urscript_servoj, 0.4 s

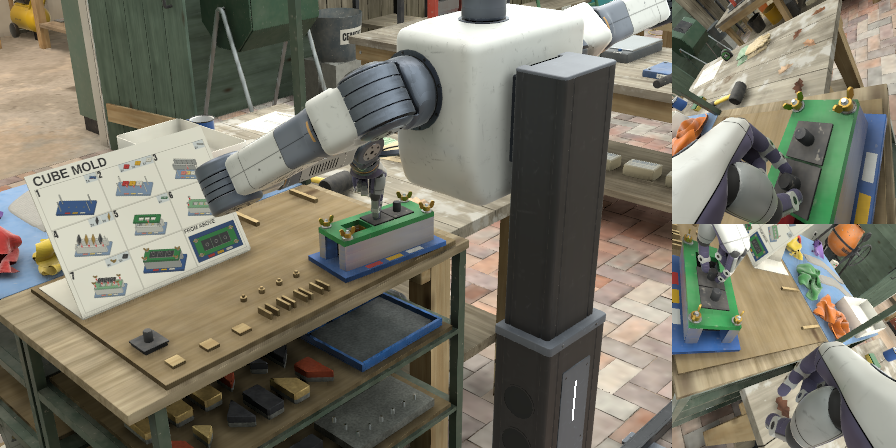R joints 41 100 -65 121 106 -31 -33, 389 -383 203, 0 0 -100, 75 67 0, 11, tips 15 29 125, 15 66 126, 7 44 74, -10 40 66, -21 39 60. L joints 57 19 -90 112 30 -64 48, 405 -94 117, 0 -1 -100, -63 77 -1, 9, tips 15 -29 124, 16 -61 126, 6 -45 62, -10 -42 56, -22 -42 51. Torso joints 815. Base. Camera -837 1092 861, 69 -59 -41, -67 -75 -4
servoj([0.7076, 1.7522, -1.1392, 2.1096, 1.8442, -0.5463, -0.5788]) # right
rq_move(226) # right
set_thumb([0.015, 0.029, 0.125]) # right
set_index([0.015, 0.066, 0.126]) # right
set_middle([0.007, 0.044, 0.074]) # right
set_ring([-0.010, 0.040, 0.066]) # right
set_little([-0.021, 0.039, 0.060]) # right
servoj([0.9929, 0.3374, -1.5748, 1.9475, 0.5302, -1.1087, 0.8292]) # left
rq_move(232) # left
set_thumb([0.015, -0.029, 0.124]) # left
set_index([0.016, -0.061, 0.126]) # left
set_middle([0.006, -0.045, 0.062]) # left
set_ring([-0.010, -0.042, 0.056]) # left
set_little([-0.022, -0.042, 0.051]) # left
set_torso([0.815])
set_base([0.000, 0.000, 0.0000])

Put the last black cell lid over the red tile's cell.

set_thumb([0.015, 0.028, 0.125]) # right
set_index([0.015, 0.065, 0.126]) # right
set_middle([0.007, 0.044, 0.073]) # right
rq_move(206) # left
set_thumb([0.015, -0.024, 0.124]) # left
set_index([0.015, -0.070, 0.126]) # left
set_middle([0.006, -0.044, 0.069]) # left
set_ring([-0.010, -0.040, 0.062]) # left
set_little([-0.021, -0.039, 0.056]) # left
set_base([0.000, 0.000, 0.0001])
